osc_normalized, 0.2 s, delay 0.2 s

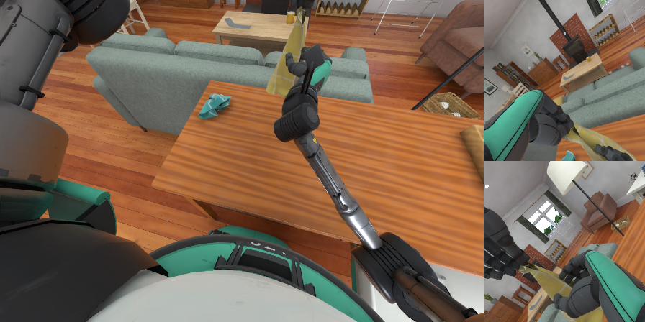R 563 1 1051, 84 54 -6, 54 -84 1, 27, tips 15 26 124, 21 68 125, 4 68 125, -13 69 121, -28 71 109. L 594 9 1142, 28 8 -96, -92 -27 -29, 0, tips 13 -46 122, 22 -47 125, 3 -49 126, -13 -47 122, -28 -49 109. Base. Head 15 54. Camera 122 19 1277, 46 15 -87, 26 -97 -3

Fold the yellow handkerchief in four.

[0.008, 0.040, -0.061, 0.000, 0.000, 0.000, 0.43, 0.000, 0.000, 0.000, 0.000, 0.000, 0.000, 0.000, 0.000, 0.000, 0.000, 0.000, 0.000, 0.000, 0.000, 0.000, 0.000, 0.000, 0.000, 0.000, 0.000, 0.000, 1.00, 0.000, 0.000, 0.000, 0.000, 0.000, 0.000, 0.000, 0.000, 0.000, 0.000, 0.000, 0.000, 0.000, 0.000, 0.000, 0.000, 0.000, 0.000, 0.000, 0.000]
